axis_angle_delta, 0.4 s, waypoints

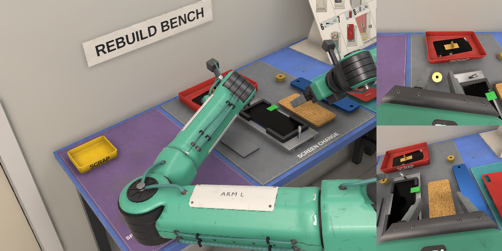R 566 -100 55, 72 -2 -70, -3 -100 0, 88. L 698 114 50, 69 -23 -69, -30 -95 1, 44. Base. Camera -119 690 719, 70 -41 -58, -56 -82 -11

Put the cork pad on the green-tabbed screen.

right position: 0.2 -0.1 -3.2
left position: 0.0 0.1 -3.2; rotation: -0.16 -0.66 0.73 0.7
base: 0.0 0.0 0.0
